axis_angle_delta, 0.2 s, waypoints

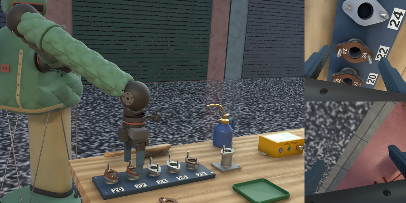R 538 75 332, 0 0 -100, 0 100 0, 110. L 639 893 60, 0 0 -100, 71 71 0, 85. Camera 1470 1233 454, -92 -32 -22, -34 94 4

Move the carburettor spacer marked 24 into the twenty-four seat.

right position: 0.0 0.0 0.0; rotation: 0.85 -0.50 0.15 0.1
left position: -0.1 0.0 -0.9; rotation: 0.67 0.74 0.10 0.3
